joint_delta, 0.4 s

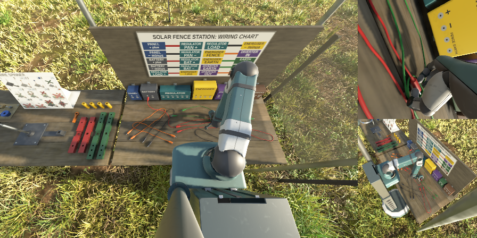R joints 16 67 127 -58 -36, 451 -117 0, 9 -39 -91, 98 22 1, 7, tips 17 31 106, 18 63 107, 6 44 74. Torso joints 789. Base. Head 0 64. Camera 1 173 899, 44 0 -90, 0 -100 0

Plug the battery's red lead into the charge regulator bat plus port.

R500503498503497498t500503500i500498502m500500500 B500500500
